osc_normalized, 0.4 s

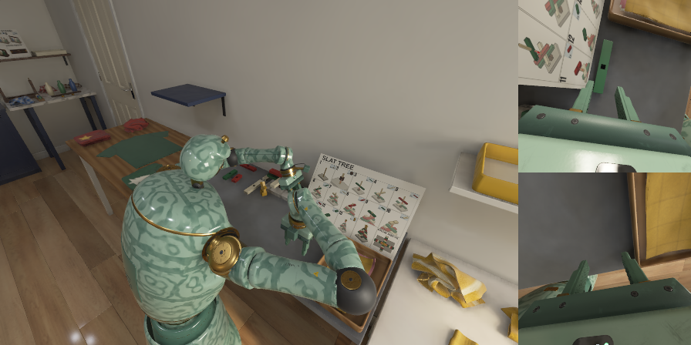R 393 -247 102, 0 0 -100, 21 -98 0, 59. L 570 -77 119, 9 -44 -89, -98 -22 1, 39. Base. Camera -44 -625 789, 50 67 -55, 80 -60 -1

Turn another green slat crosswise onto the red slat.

[0.000, 0.000, 0.000, 0.000, 0.000, 0.000, -0.08, 0.056, -0.204, -0.270, 0.000, 0.000, 0.000, 0.28, 0.000, 0.000, 0.000]
